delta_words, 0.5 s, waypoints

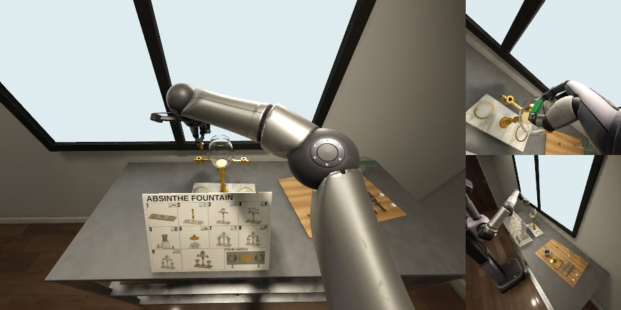R -109 310 436, -2 100 0, 17 1 99, 15, tips 14 20 104, 14 59 105, 5 38 53, -8 36 47. Base. Head 0 41. Camera 688, 0 66 76, 100 0 0

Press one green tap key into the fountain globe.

R left 24 down 66 away 49 ccw 8 tipright 1 close 15t502519494i502480494m500500500r500500500 B500500500
